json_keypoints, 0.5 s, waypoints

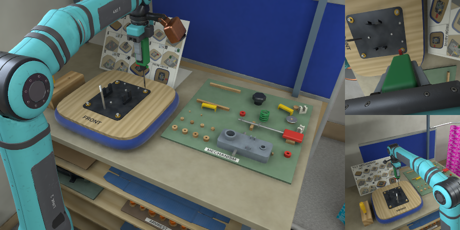R 581 -365 229, 1 1 -100, 78 -63 0, 42. Base. Camera -415 -235 739, 76 -18 -63, -25 -97 -1
{"arm": {"points": [580.2, -365.8, 348.7, 557.2, -345.1, 228.7, 605.2, -384.1, 228.7]}, "base": [0.0, 0.0, 0.000]}

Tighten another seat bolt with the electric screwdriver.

{"arm": {"points": [569.2, -353.7, 366.8, 550.0, -336.1, 246.8, 590.2, -368.8, 246.8]}, "base": [0.1, 0.0, 0.001]}
